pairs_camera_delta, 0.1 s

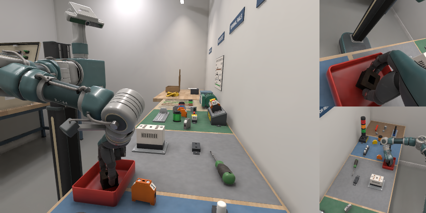R -137 183 484, -1 98 19, -48 -17 86, 39, tips 15 17 125, 24 72 126, 6 72 125, -10 43 56, -22 42 51. Base. Camera 302, 0 -98 -19

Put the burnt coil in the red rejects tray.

position x=+1 y=-12 z=-2 grip=+2 thumb thumb_x=+0 thumb_y=-1 thumb_z=+0 index index_x=+0 index_y=+3 index_z=+0 middle middle_x=+0 middle_y=+3 middle_z=+0 ring ring_x=+0 ring_y=+0 ring_z=+0 little little_x=+1 little_y=-1 little_z=+0 | base forward=+0 left=+0 turn_left=+0.0
